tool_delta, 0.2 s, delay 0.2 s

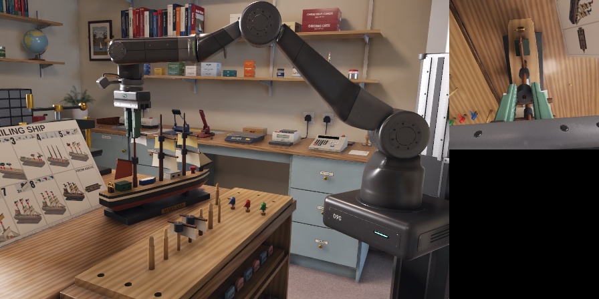R -260 152 1070, 1 100 2, -76 0 64, 20. Base. Camera 403, 0 18 98, 100 -3 0

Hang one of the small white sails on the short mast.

R501500515500500500492 B500500500
